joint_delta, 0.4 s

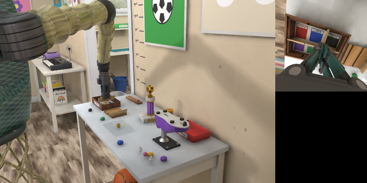R joints 102 -6 31 64 138 47 77, 882 85 828, 1 0 -100, -55 -84 0, 3. Torso joints 748. Base. Camera -407 -877 1344, 84 46 -29, 48 -88 -3

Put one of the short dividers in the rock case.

R496499499498499498501497 B500500500
